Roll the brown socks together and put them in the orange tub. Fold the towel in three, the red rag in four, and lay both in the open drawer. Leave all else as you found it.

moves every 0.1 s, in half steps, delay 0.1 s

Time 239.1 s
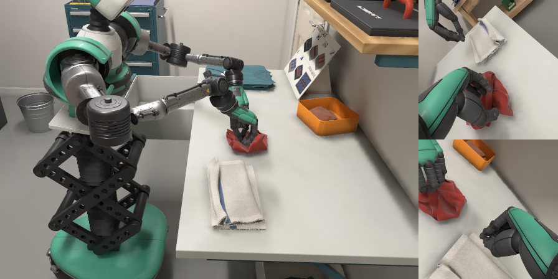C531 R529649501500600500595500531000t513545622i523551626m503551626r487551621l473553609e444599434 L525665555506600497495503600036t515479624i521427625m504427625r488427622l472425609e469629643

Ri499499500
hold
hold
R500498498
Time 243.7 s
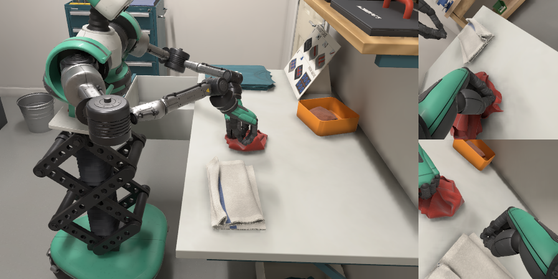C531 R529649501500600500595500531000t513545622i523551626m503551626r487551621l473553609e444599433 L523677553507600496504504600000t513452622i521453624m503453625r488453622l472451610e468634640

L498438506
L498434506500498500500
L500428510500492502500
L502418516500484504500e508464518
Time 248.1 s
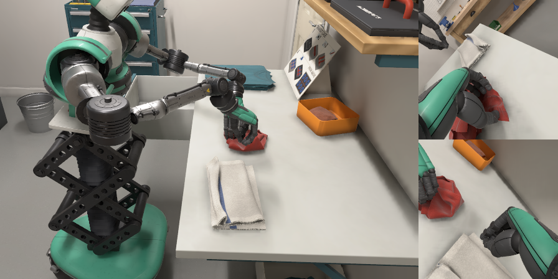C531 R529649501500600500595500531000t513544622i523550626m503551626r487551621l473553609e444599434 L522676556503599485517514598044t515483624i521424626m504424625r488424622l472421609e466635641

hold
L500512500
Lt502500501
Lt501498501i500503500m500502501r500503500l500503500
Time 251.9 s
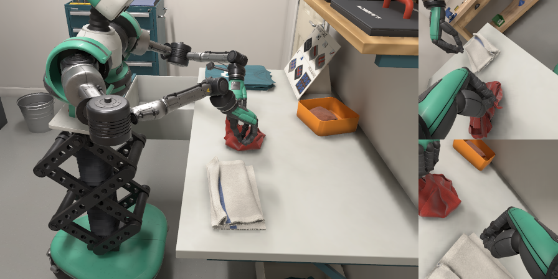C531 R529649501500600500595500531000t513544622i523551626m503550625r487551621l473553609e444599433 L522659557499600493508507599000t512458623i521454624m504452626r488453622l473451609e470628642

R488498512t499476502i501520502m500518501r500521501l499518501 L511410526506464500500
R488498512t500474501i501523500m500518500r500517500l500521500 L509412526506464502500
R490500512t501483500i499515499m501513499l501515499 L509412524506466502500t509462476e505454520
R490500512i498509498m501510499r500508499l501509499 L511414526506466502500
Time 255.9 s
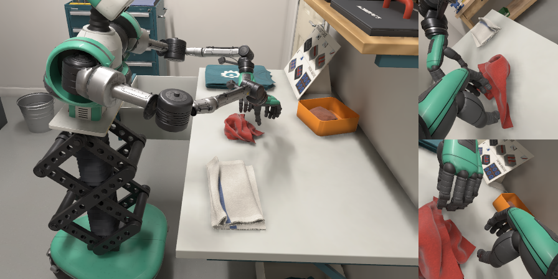C531 R556662561512598518560478577042t515518624i521575626m504575625r487576621l472578609e477612474 L536664590500600491502509600046t515484625i521423625m504423625r487423622l472420610e465626651

R507522522520474483500 L500514500500506500500
R504532516516480488500 L500530500498514500500
R502542510508488492500 L498546498498520500500
R502546504 L498552500498520500500
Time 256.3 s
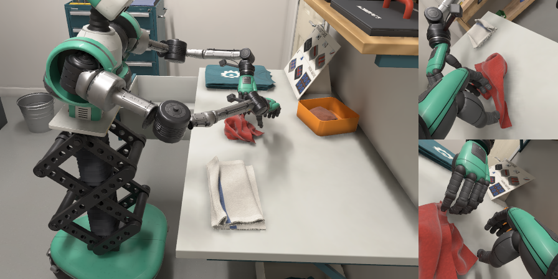C531 R558667566517593533543463582042t515518624i521575626m504575625r487576621l472578609e475623478 L536668590499600490508510599046t515484625i521423625m504423625r487423622l472420610e465627650

R500544500 L500548498
R500534498 L500536500500504500500
R498520500 L498520500
R498510500500500500500
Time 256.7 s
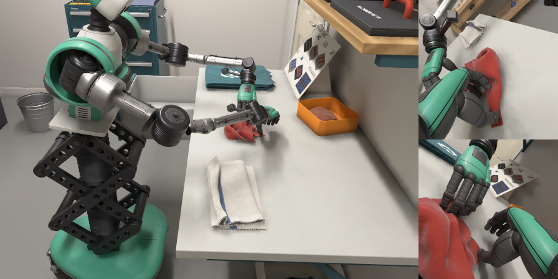C531 R558675566517593533542462583041t515519624i521575626m504575625r487576621l472578609e474628481 L537676590499599490515510598046t515484625i521423625m504423625r487423622l472420610e467629646

Lt501500500
Rt501497501
Lt502497500i500502500m500502500r500503500l500501500
Rt502496501 Lt501495500i500505500m500504500r500505500l500504500
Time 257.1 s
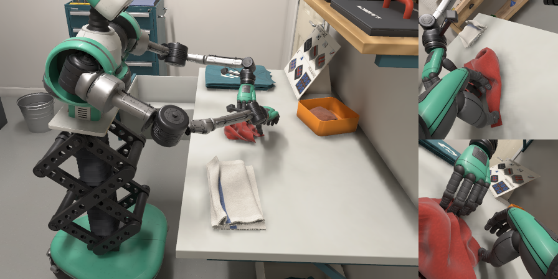C531 R558675566517593533542462583039t514521624i521575626m504575625r487576621l472578609e473629481 L536676590499600490515510598046t514484624i521423625m504423625r487423622l472420610e467629646

Rt502495501 Lm500504500
Rt502494501 Lt501495500i500505500m500504500r500505500l500504500
Lt501496500i500505500m500504500r500505500l500504500
R500508500t502493501 Lt501496500i500505500m500504500r500505500l500504500
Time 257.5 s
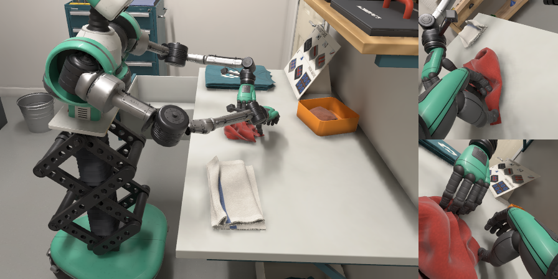C531 R558675566518593533542462583040t515521624i521575626m504575625r487576621l472578609e474629481 L536676590499600490515510598037t514480624i521428625m504428625r487429622l472425610e467629646

Lt501496500i500505500m500504500r500505500l500504500
Rt502493501 Lt501496500i500505500m500504500r500505500l500505500
Rt502492501 Lt501496500i500505500m500504500r500505500l500505500
Lt501496500i500505500m500504500r500505500l500505500
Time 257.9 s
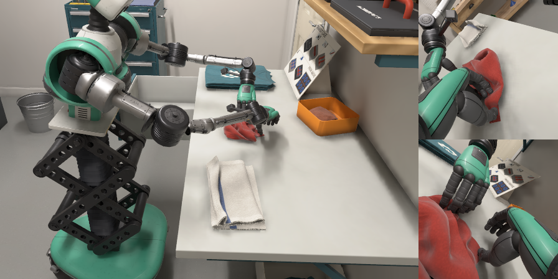C531 R558675566518593533542462583040t515520624i521575626m504575625r487576621l472578609e474629481 L536677590499600490515510598028t514477624i521434625m504433625r487435622l472430610e467629646

Lt501496500i500505500m500504500r500505500l500506500
Rt502492501 L500508500i500506500m500504501r500505500l500506500
Rt502491501 Lt501497501i500506500m500504501r500505500l500506500
Lt501496500i500506499m500505500r500505500l500506500
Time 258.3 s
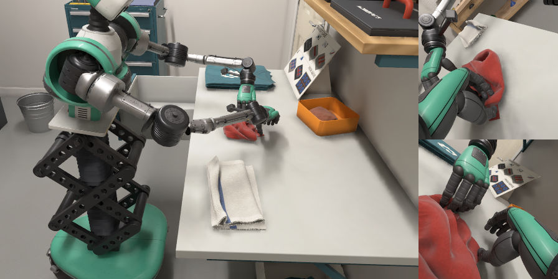C531 R558675566518593533542462583041t515520624i521575626m504575625r487576621l472578609e474629481 L536677590499599490515510598019t514473624i521439626m504438625r487441622l472437610e467629646

Lt501496500i500507499m500506499r500505500l500506500
Rt501491501 Lt501495500i500506500m500506500r500505500l501506500
Lt501495500i500505500m500505500r500505500l501506500
Rt501490501 Li500507499m500505500r500505500l500506500
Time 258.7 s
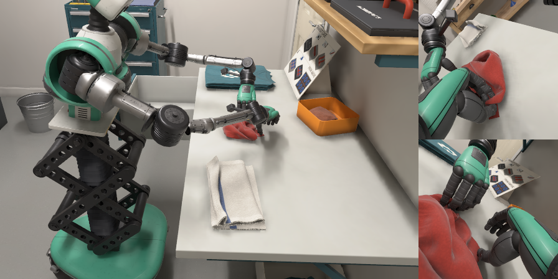C531 R558674566518593533542462583041t515519624i521575626m504575625r487576621l472578609e474629481 L536677590499599490515510598010t514470624i521444626m504445626r487447622l472444610e467629646

Lt501494500i500508498m500506500r500505500l500506499
Lt501498500
Li499504499m500506499
Lt502487497i499507498m500504498
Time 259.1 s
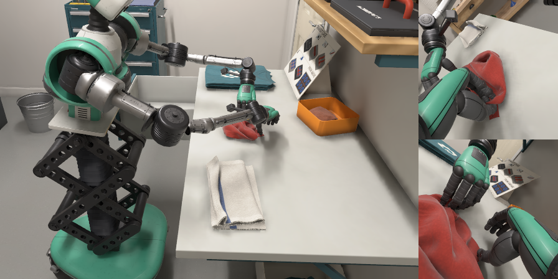C531 R558674566518593533542462583042t515519625i521575626m504575625r487576621l472578609e474629481 L536676590499599490515510598006t514469625i522448626m504449626r487452622l472451609e467629646

Rt501490500 Lt504470489i498515493m500507495
Lt506456478i497524488m501511493
Lt507455475i496526486m501513492
hold
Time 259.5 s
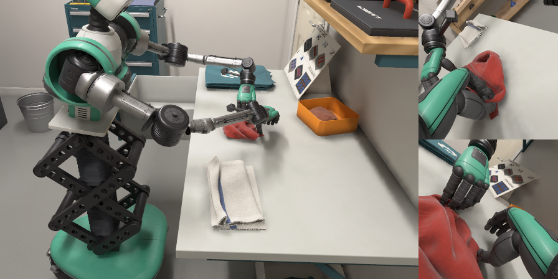C531 R558674566518593534542462583042t515518624i521575626m504575625r487576621l472578609e474629481 L536676590499599490515510598001t515465624i522448626m507449626r487453622l472451609e467630646

hold
Lm500515492
R500510496 L502506502
R502510486 L500496504504496500500
R505510474e496498488 L500482508506492500500t507457476i496528486
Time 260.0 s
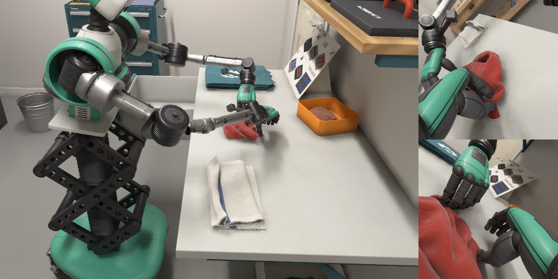C531 R558674566518593534542462583043t515518624i521575626m504575625r487576621l472578609e474629481 L536676590499599489515511598001t514464624i522448626m504448626r487453622l472451609e467630646

R505510468 L500472510506490500500
R505510466t498491501 L500468510506490500500m501516492
R501512466t497492501 L498476510506490500500t507456475i496527486
R501510464 L498484514506488500500
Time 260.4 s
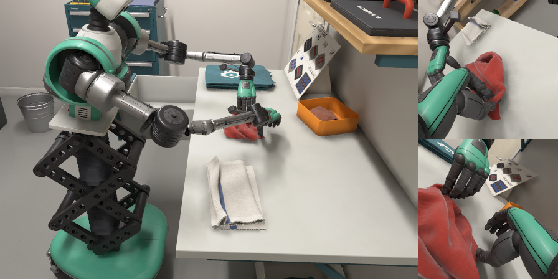C531 R559674562517593534542462582043t518518624i521575626m504575625r487576621l472578609e473628479 L536673592499600493510507599001t514464624i522449626m504448626r487453622l472451609e465628649

R499510466t496491500 L498490514506488500500
R497512464 L498494516504486500500
R497512466t496491500 L498494514504486500500
R497510468 L498494516504488500500
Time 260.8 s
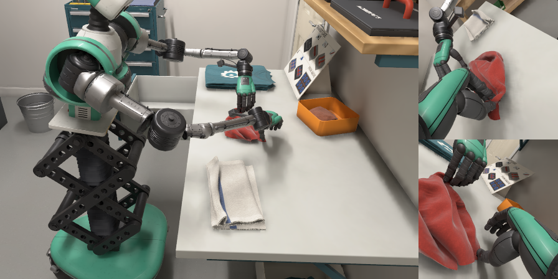C531 R559674555517593534542462582042t516519624i521575626m504575625r487576621l472578609e471629475 L535669595500600498501502600001t514464624i522449626m504449627r487453622l472451609e463626652

R497510478 L498496510504492500500
L500500504
hold
R500510496
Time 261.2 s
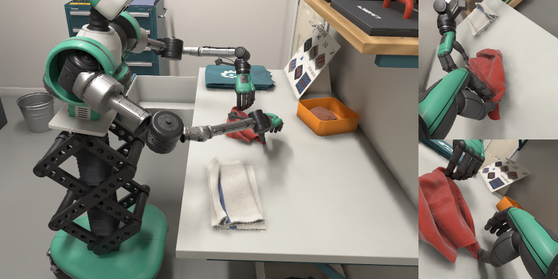C531 R558675551517593534542462582042t514519624i521575626m504575625r487576621l472578609e470629472 L535668597501600500494500600001t514464624i522449626m504448627r487453622l472451609e461626655

hold
Rt499490501
L502500500
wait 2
L502502498
Lm501517491
Rt499490500
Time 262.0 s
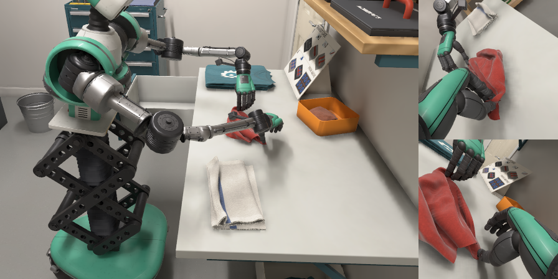C531 R558674551517593534542462582042t515519625i521575626m504575625r487576621l472578609e470629472 L535669597500600500494500600001t514464624i522449626m504448627r487453622l472451609e462626655

hold
hold
R514510502500504500500t500490500
R530510507500510500500
R540512511500512500500
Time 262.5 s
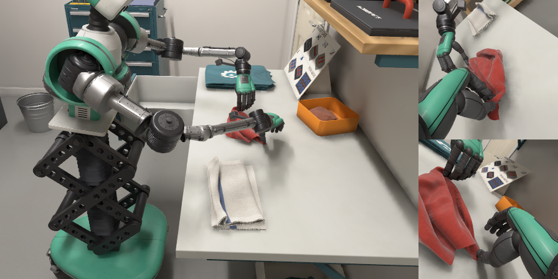C531 R560674551518593533544462582045t517516624i521575626m504575625r487576621l472578609e471629473 L535669597501600500494500600000t514465624i522449626m505449627r487453622l472451609e462626654

R540514513500512500500t497494500
R538514515500512500500
R538514517498512500500t496496501
R539514519498512498500t496497501
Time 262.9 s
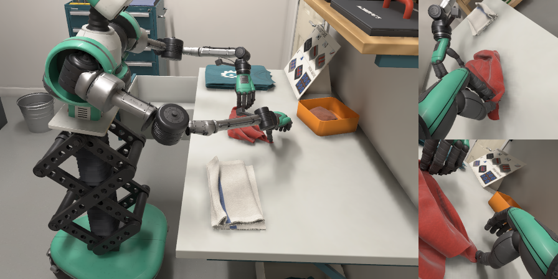C531 R568674554520593532551462577047t517514624i521575626m504575625r487576621l472578609e474627481 L535669597501600500494500600000t514465624i522449626m505449627r487453622l472451609e462626654

R539514521500512498500t496498501
R537514521500512498500t496498500
R535514521500512498500t496498500
R522514513t497498500
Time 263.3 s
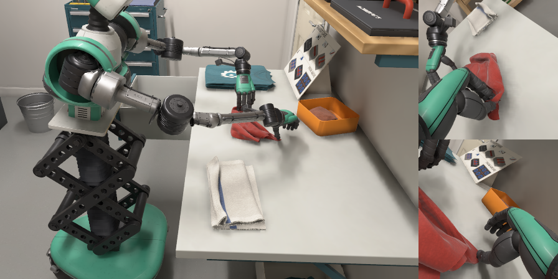C531 R575674558523593529557463573044t515517625i521575626m504575625r487576621l472578609e477625492 L535669597501600500494500600000t514465624i522449626m505449627r487453622l472451609e462626654

hold
R502512500 L502500500
Rt499497500
hold
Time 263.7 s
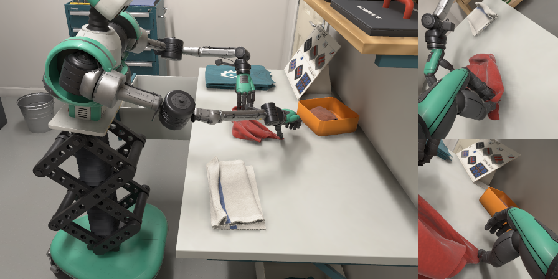C531 R577674560524593529558463572042t514518624i521575626m504575625r487576621l472578609e478624497 L535669597501600500494500600000t514465624i522449626m505449627r487453622l472451609e462626654

R498512498 L500502502 B501500500
R494510498t500496501 L496500502 B503500500
R490510498 L490500500 B505500500
R486510500e497506470 L488502500 B507500500
